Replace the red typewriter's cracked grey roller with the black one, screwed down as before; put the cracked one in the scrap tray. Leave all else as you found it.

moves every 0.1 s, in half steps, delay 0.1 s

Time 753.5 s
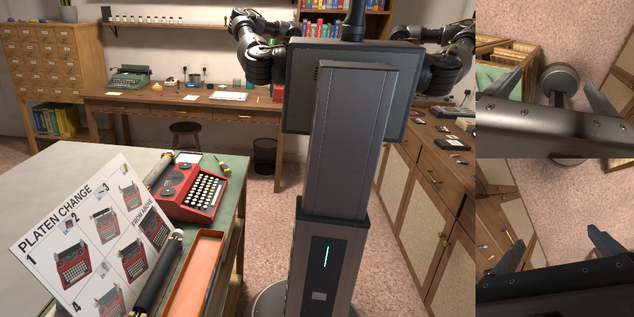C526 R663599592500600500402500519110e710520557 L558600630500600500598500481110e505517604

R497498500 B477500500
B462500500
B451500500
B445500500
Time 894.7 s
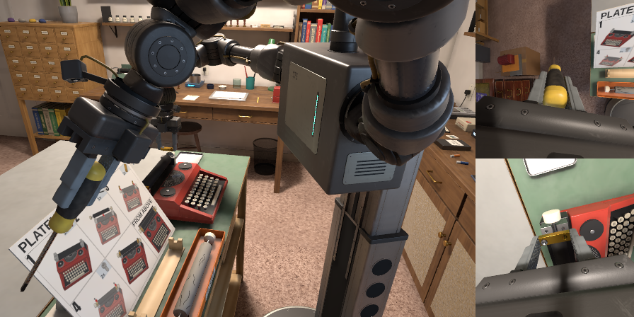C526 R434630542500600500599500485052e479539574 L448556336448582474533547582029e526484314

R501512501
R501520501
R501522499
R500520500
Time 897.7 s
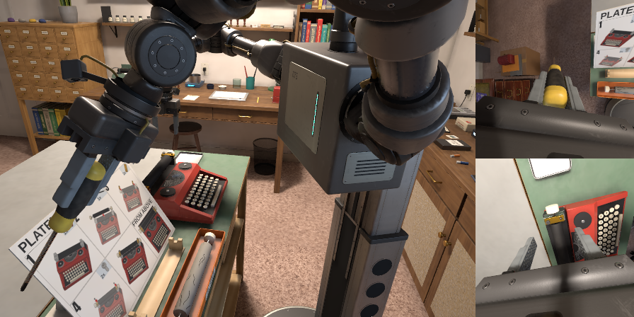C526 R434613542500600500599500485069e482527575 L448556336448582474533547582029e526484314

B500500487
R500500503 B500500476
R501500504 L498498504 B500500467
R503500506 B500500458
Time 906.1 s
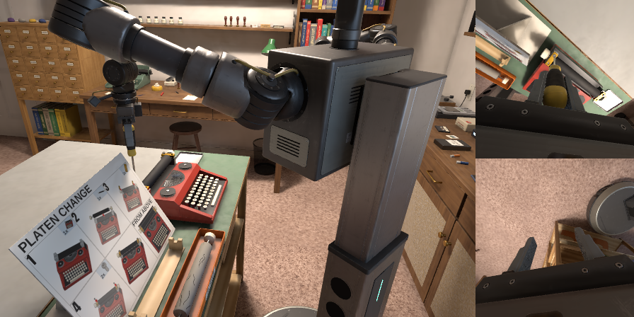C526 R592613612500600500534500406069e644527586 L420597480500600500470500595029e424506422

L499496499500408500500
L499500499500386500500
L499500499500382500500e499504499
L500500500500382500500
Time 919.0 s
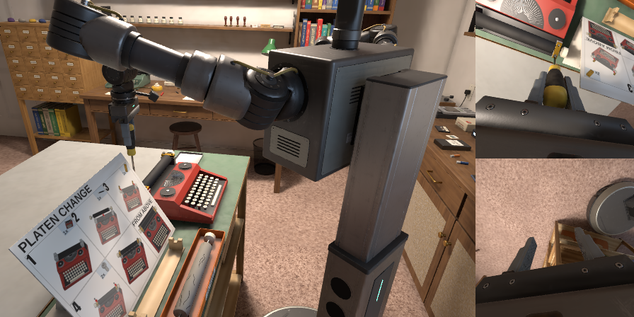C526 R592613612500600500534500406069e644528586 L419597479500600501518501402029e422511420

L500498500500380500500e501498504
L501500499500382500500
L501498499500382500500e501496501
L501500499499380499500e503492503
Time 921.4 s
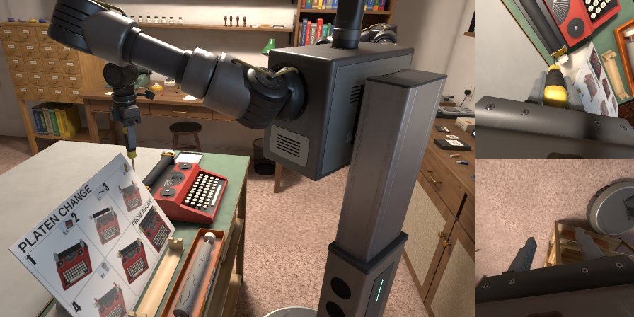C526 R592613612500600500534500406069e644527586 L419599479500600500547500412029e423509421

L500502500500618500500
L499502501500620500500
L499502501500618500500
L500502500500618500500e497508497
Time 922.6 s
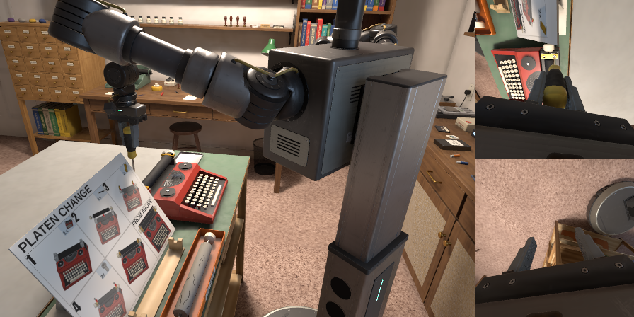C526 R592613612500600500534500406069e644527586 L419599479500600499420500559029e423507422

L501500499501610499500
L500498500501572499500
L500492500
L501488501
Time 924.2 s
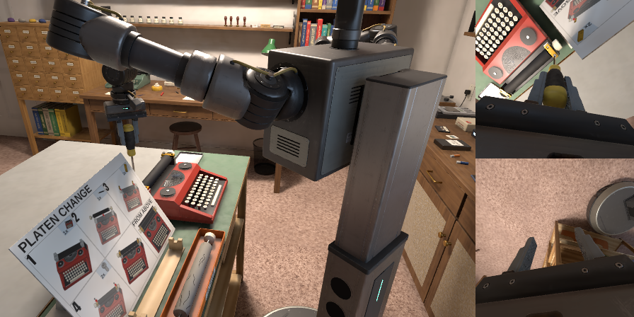C526 R592613612500600500534500406069e644527586 L419597479500600500422500437029e422511420

L503498500500382500500
L501498499500382500500
L499500499500382500500e500502503
L499500499500380500500e504490504
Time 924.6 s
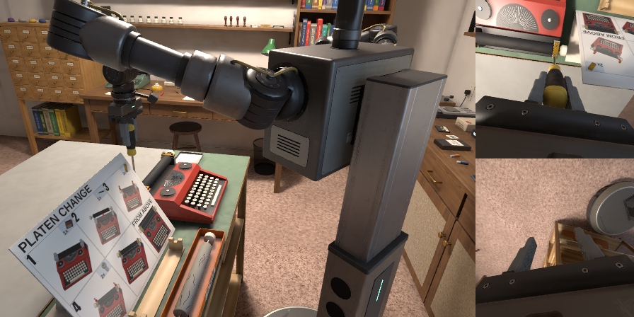C526 R592613612500600500534500406069e644527586 L419597479500600500497500400029e422512420

L500500500500380500500
L503498500500382500500e499504499
L501498499500382500500
L500498500500382500500e503492503
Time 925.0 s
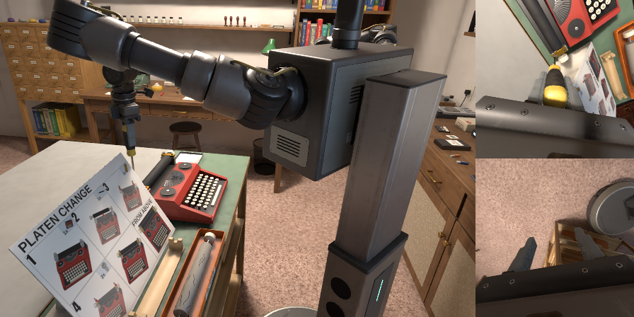C526 R592613612500600500534500406069e644528586 L419597479500600500574500433029e422512420

L500500500500380500500e503490503
L501500501500382500500
L501500499501390499500e499508499
L500500500501430499500
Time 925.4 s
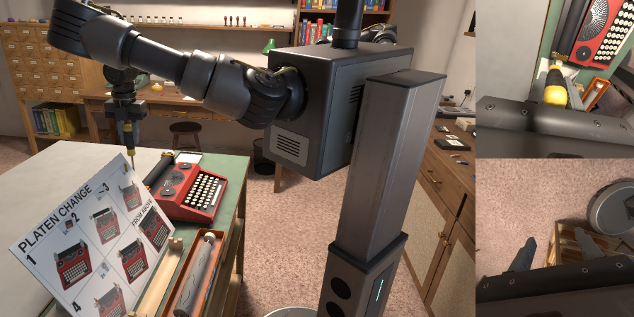C526 R592613612500600500534500406069e644527586 L420597479499600500599501513029e422512420

L500498500500474500500
L500498500
hold
L501500499500500500500
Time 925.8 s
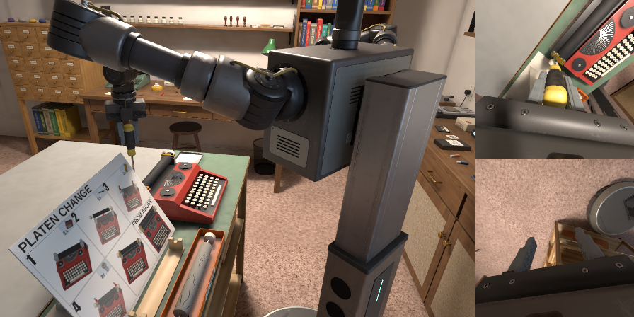C526 R592613612500600500534500406069e644528586 L419597479500600500594500533029e422512421

L501504499
L501508499
L500510500
L500510500500508500500
L500506500500548500500
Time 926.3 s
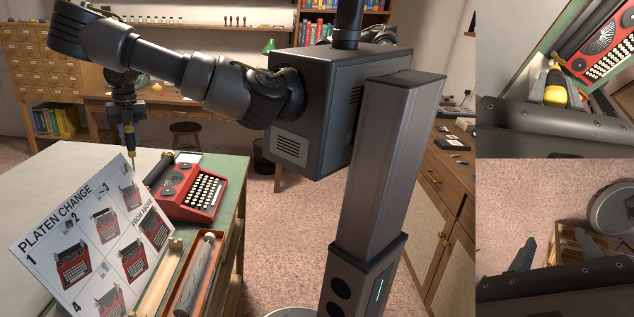C526 R592613612500600500534500406069e644528586 L420598479500600500594500533029e422512421

L501502499500590500500
L499502499500614500500e503490500
L499502499499620499500
L499502499499620499500
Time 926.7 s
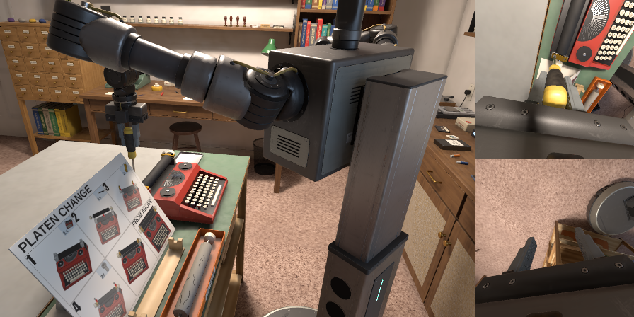C526 R592613612500600500534500406069e644528586 L420599479499600500598501480029e422512420

L500502500500618500500e506486503
L500502500500620500500
L500502500500618500500
L500502500500618500500
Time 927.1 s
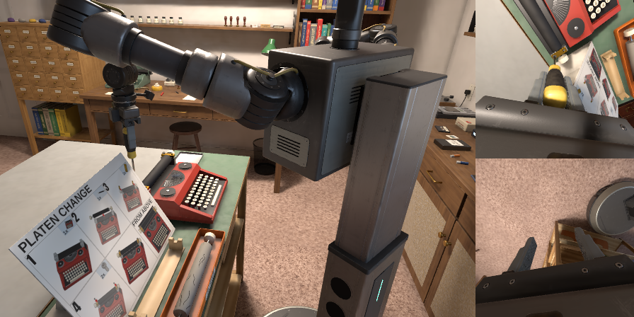C526 R592613612500600500534500406069e644527586 L419599479500600500547500412029e423509421

L500502500500620500500
L500502500500620500500
L500502500500620500500
L499502501500620500500e499504501
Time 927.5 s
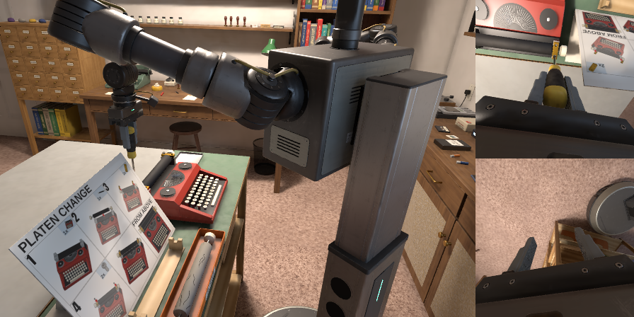C526 R592613612500600500534500406069e644527586 L419599479500600500464500407029e423508422

L499502501500618500500e496512498
L499502501501618499500
L500502500501618499500
L500502500501620499500
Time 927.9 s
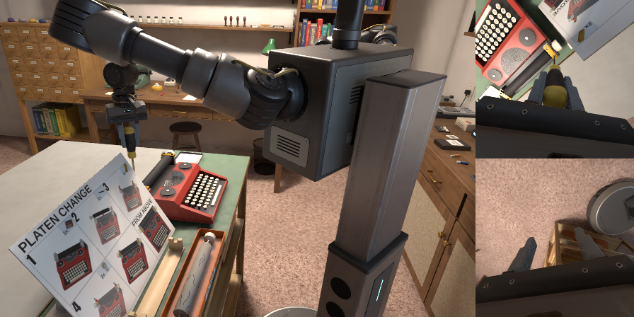C526 R592613612500600500534500406069e644528586 L419599479500600499406500467029e423508422

L501502501500620500500e497504497
L501502501500618500500
L500502500501618499500
L500502500500620497500e499502496
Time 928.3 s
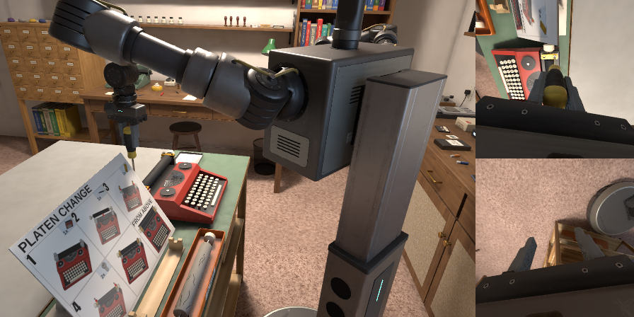C526 R592613612500600500534500406069e644527586 L419599479499600499419500559029e423508422

L500500500501612499500
L500498500500572500500
L501492501
L501488501500504500500
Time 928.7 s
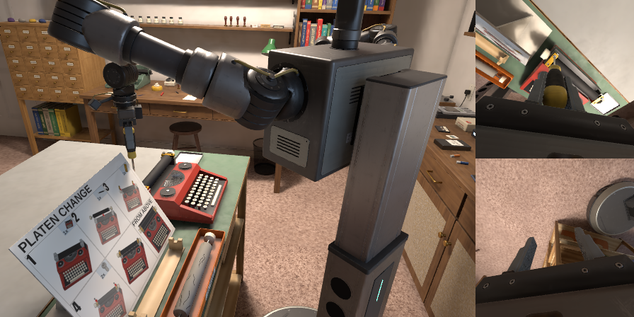C526 R592613612500600500534500406069e644528586 L419599479500600500471500596029e424508422

L500488500500492500500
L500492500500452500500
L500496500500408500500
L499500499500386500500e496510498
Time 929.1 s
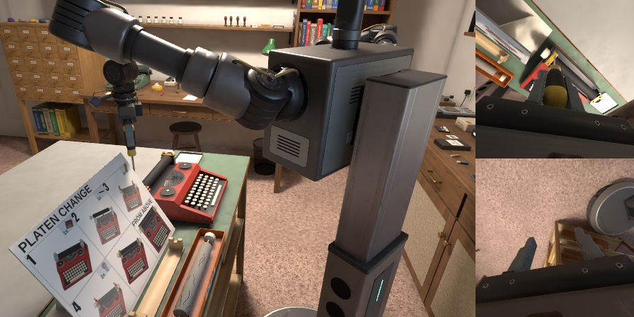C526 R592613612500600500534500406069e644528586 L420597479500600500450500587029e423508422

L499500499500382500500
L500500500500382500500e497506497
L501500499500382500500
L501498499500382500500
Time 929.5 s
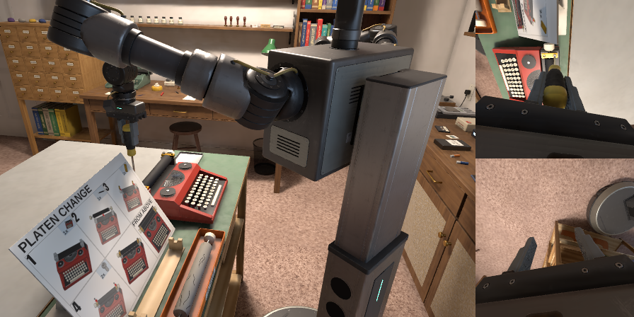C526 R592613612500600500534500406069e644528586 L419597479500600500402500519029e423510421

L500498500500382500500e496510496
L499500499500382500500
L500500500500380500500e503492500
L500500500500380500500
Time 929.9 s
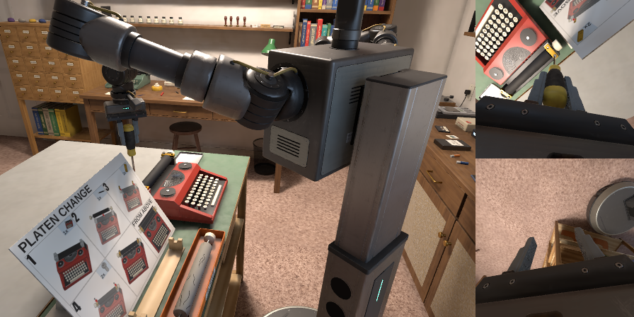C526 R592613612500600500534500406069e644528586 L419597479501600500422501438029e422511420

L500498500499380501500e500498500
L501500499499380501500
L500500500500382500500e501496501
L500500500500382500500e503492500
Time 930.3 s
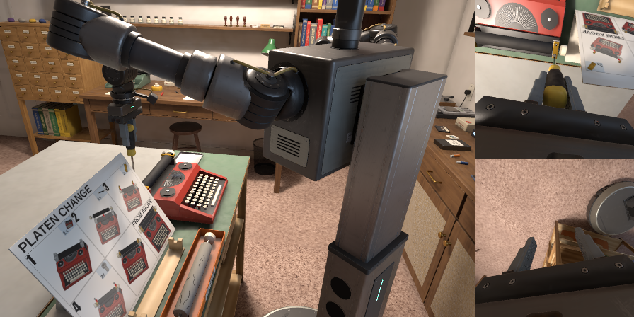C526 R592613612500600500534500406069e644527586 L419597479500600500497500400029e422511420

L501498499500382500500
L501498499500380500500e499506499
L501500499500380500500e500502500
L500500500500382500500e504490504
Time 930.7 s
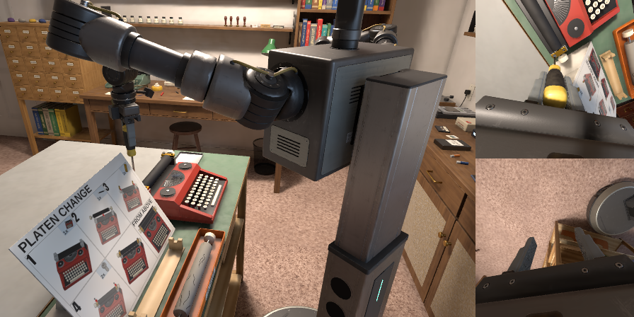C526 R592613612500600500534500406069e644528586 L419597479500600500574500433029e422512420

L500498500500382500500
L500498500500382500500
L501500499500388500500e497508500
L500500500500430500500
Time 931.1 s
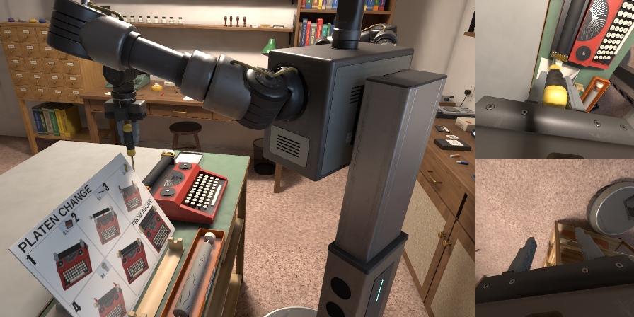C526 R592613612500600500534500406069e644527586 L419597479500600500599500512029e422512420

L500500500500472500500
hold
hold
L503504500
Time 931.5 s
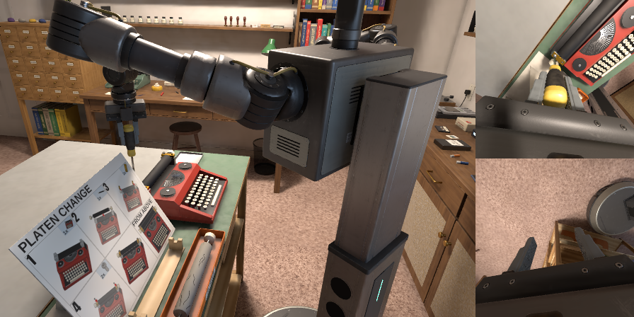C526 R592613612500600500534500406069e644527586 L419597479500600500594500533029e422512420

L503508500
L501510499
L500508500500506500500
L500504500500542500500
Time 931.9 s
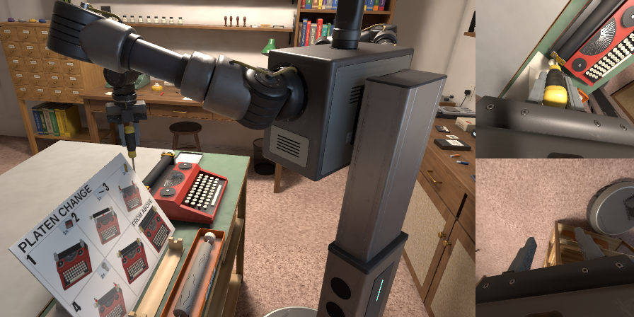C526 R592613612500600500534500406069e644527586 L420599479499600500594501533029e421513421

L500502500499582499500
L500502500500602497500e503490500
L499502499500604497500
L500502500500606500500
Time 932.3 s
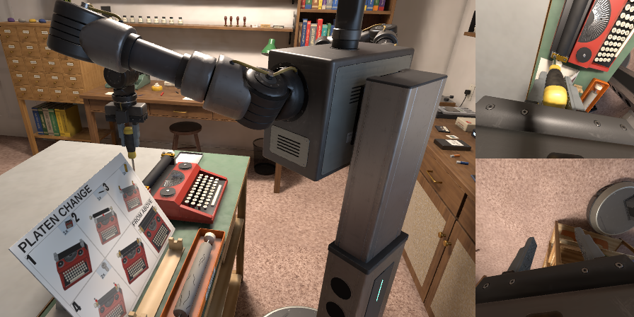C526 R592613612500600500534500406069e644527586 L419599479500600500599500485029e422512421

L500502500500606500500e504490502
L500502500500608500500
L500502500500604500500
L500502500500594500500e504490502
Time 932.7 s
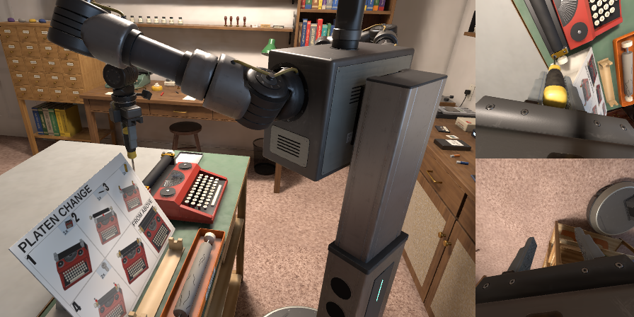C526 R592613612500600500534500406069e644528586 L419599479500600500561500421029e423510421

L499502499501580499500
L500502500501572499500
L500502500500572500500
L500502500500574500500e497504500
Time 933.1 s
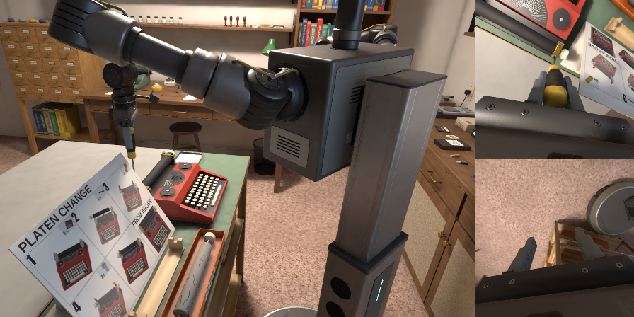C526 R592613612500600500534500406069e644528586 L419599479500600500504500400029e423508421

L500502500500568500500
L500502500500546500500
hold
hold
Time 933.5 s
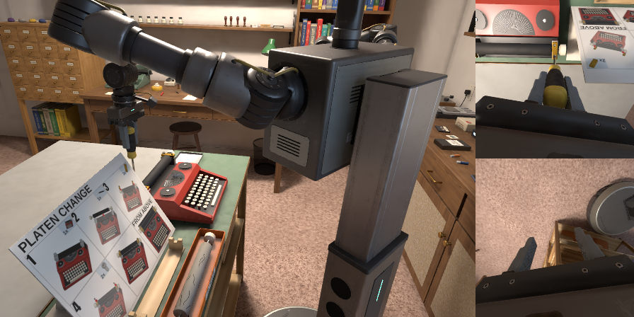C526 R592613612500600500534500406069e644527586 L419599479500600500462500407029e423508422

hold
L500500500500494500500
L500496500500486500500
L500488500501488499500
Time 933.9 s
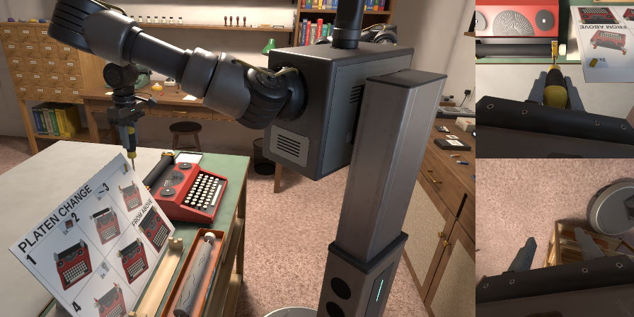C526 R592613612500600500534500406069e644527586 L419599479500600500465500406029e423508422

L500480500501494499500
L501474501500496500500
L501470507499492501500
L506468533499468501500
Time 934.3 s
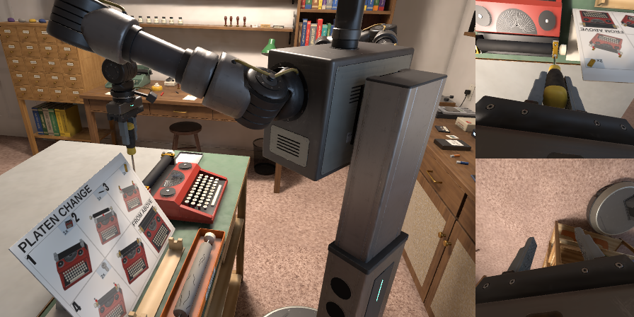C526 R592613612500600500534500406069e644527586 L420595479500600500468500405029e423507421

L510468561500440500500
L514482585500416500500
L516494597500404500500
L519502603500398500500e528502602
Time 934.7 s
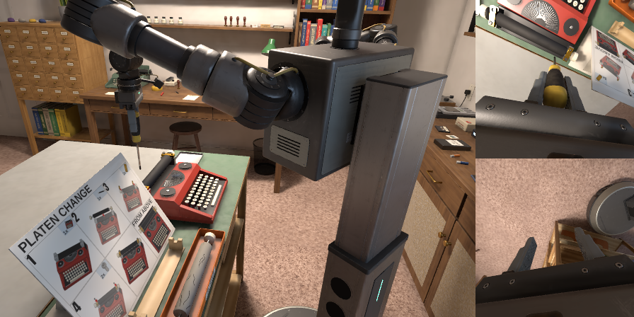C526 R592613612500600500534500406069e644527586 L422590496500600500524500403029e427506436

L517502604500396500500e537496602
L519500603501396501500e538508601
L519500603501396501500e546510599
L517502601501396501500e551516600
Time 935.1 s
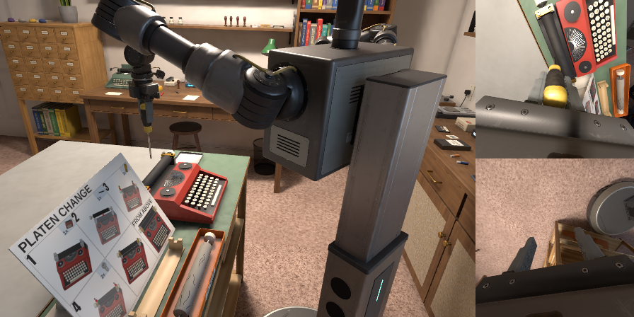C526 R592613612500600500534500406069e644527586 L425590515500600500579500438029e432506453

L516500600500398500500e560516597
L516502594500404500500e565524597
L514500583501418501500e565526585
L512500560501438501500e554520562
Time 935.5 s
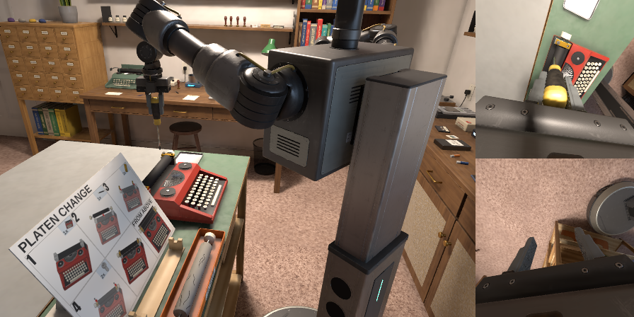C526 R592613612500600500534500406069e644527586 L429591535501600499600500505029e445510474

L507500537501460501500
L501498516501482501500
hold
hold
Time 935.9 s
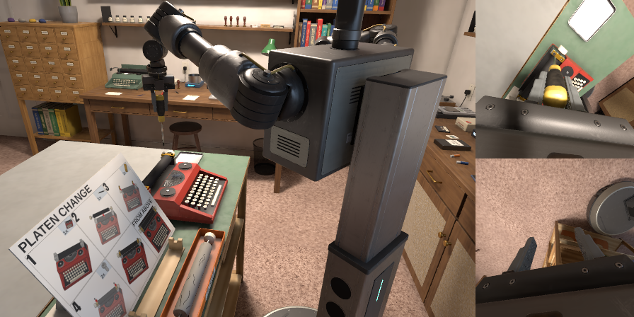C526 R592613612500600500534500406069e644528586 L430591542500600500596500530029e454514484

L500500500500500500500
hold
hold
L500508497
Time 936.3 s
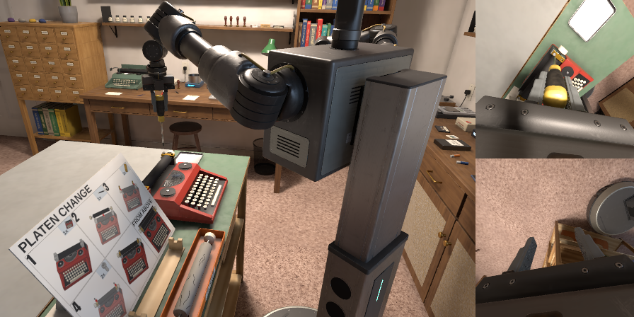C526 R592613612500600500534500406069e644528586 L430591542500600500595500530029e454514484

L500520497
L499526499
L500526500
L500518500
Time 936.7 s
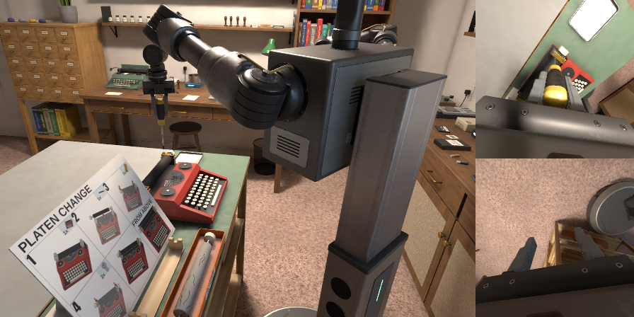C526 R592613612500600500534500406069e644528586 L430595542500600500596500530029e453516484

L500512500
L499510499
L500508497500508500500
L501504499500546500500
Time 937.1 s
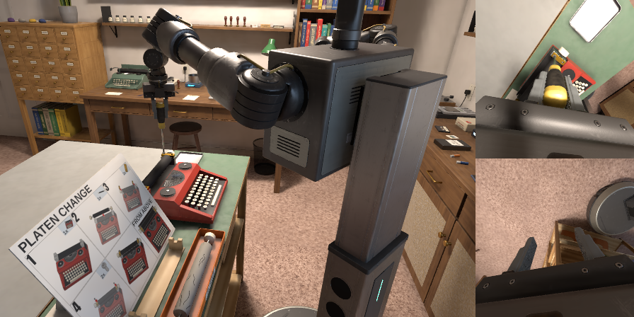C526 R592613612500600500534500406069e644528586 L430598542499600500596501529029e452518484

L500502500499586499500
L500502500499608499500
L501502499500614500500e500494500
L501502499500612500500
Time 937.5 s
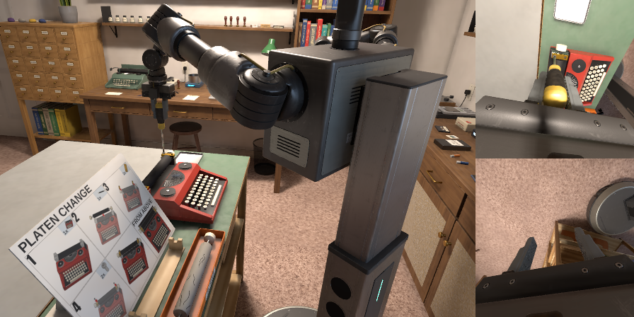C526 R592613612500600500534500406069e644528586 L430598542500600500594500467029e452515484

L499502499500612500500e499502501
L499502499500614500500e499506501
L500502500500614500500e499506501
L500502500500612500500e499504501
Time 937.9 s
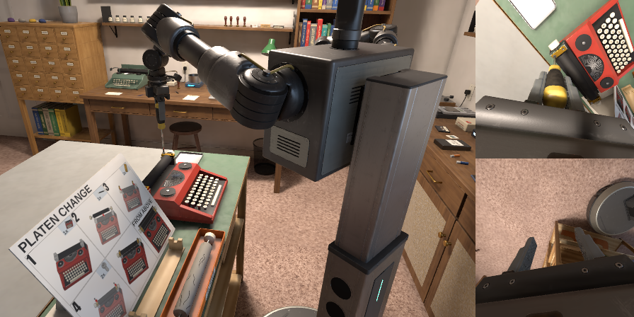C526 R592613612500600500534500406069e644528586 L430598542500600500541500409029e452515483

L500502500500614500500
L500502500500614500500e500500500
L500502500500612500500e499506501
L500502500500612500500e497506500
